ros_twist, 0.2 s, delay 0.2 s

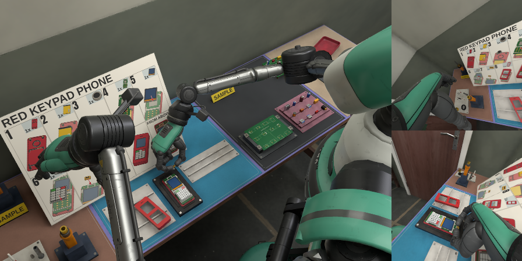R 463 -46 53, -33 19 -93, 51 86 0, 1, tips 17 34 106, 19 57 107, 7 45 64, -10 42 57, -21 41 52. L 520 224 349, 0 0 -100, -100 0 0, 96, tips 15 12 123, 21 -106 124, 4 -106 125, -13 -107 122, -28 -104 102. Base. Camera 164 511 956, 25 -60 -76, -91 -41 2

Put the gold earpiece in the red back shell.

right_twist: {linear: {x: 0.004, y: 0.006, z: -0.043}, angular: {x: 0.00, y: 0.00, z: 0.00}}
right_gripper: {position: 0.000}
right_thumb: {thumb_x: 0.000, thumb_y: 0.000, thumb_z: 0.000}
right_index: {index_x: 0.000, index_y: 0.000, index_z: 0.000}
right_middle: {middle_x: 0.000, middle_y: 0.000, middle_z: 0.000}
right_ring: {ring_x: 0.000, ring_y: 0.000, ring_z: 0.000}
right_little: {little_x: 0.000, little_y: 0.000, little_z: 0.000}
left_twist: {linear: {x: 0.000, y: 0.000, z: 0.000}, angular: {x: 0.00, y: 0.00, z: 0.00}}
left_gripper: {position: 0.096}
left_thumb: {thumb_x: 0.000, thumb_y: 0.000, thumb_z: 0.000}
left_index: {index_x: 0.000, index_y: 0.000, index_z: 0.000}
left_middle: {middle_x: 0.000, middle_y: 0.000, middle_z: 0.000}
left_ring: {ring_x: 0.000, ring_y: 0.000, ring_z: 0.000}
left_little: {little_x: 0.000, little_y: 0.000, little_z: 0.000}
cmd_vel: {linear: {x: 0.000, y: 0.000}, angular: {z: 0.00}}
